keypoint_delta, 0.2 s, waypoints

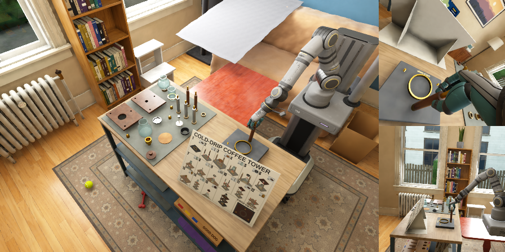R 340 912 785, 1 100 0, -94 1 -35, 13, tips 12 24 104, 18 50 105, 3 49 105. Base. Camera 1063, -1 75 66, 100 1 0

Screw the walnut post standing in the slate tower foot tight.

R499499501487500484509499515t502515496i499490497m501496498 B500500500
